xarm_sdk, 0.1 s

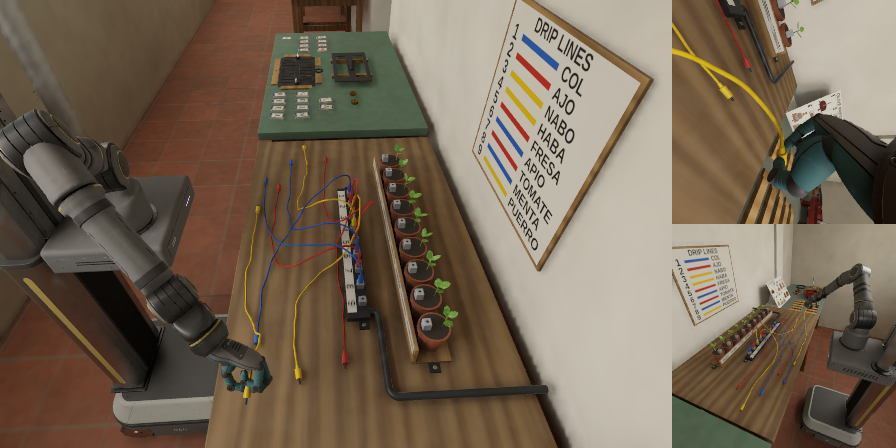R 407 -440 933, -2 -46 -89, 99 -13 4, 3, tips 15 28 90, 15 49 92, 6 38 53. Base. Camera 548 -718 1613, 4 71 -70, 100 -6 0
arm.set_servo_cartesian([407.3, -439.9, 933.0, 177.1, 27.5, 81.0])
arm.set_gripper_position(33)
arm.move_thumb(14.9, 27.5, 90.4)
arm.move_index(15.2, 48.8, 91.6)
arm.move_middle(5.6, 37.6, 52.8)
base.move(0.0, 0.0, 0.0)

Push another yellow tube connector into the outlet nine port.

arm.set_servo_cartesian([438.7, -407.2, 945.8, 174.7, 16.4, 76.6])
arm.set_gripper_position(0)
arm.move_thumb(15.9, 36.5, 86.4)
arm.move_index(17.2, 39.8, 86.6)
arm.move_middle(5.6, 37.7, 52.7)
base.move(0.0, -0.2, 0.0)
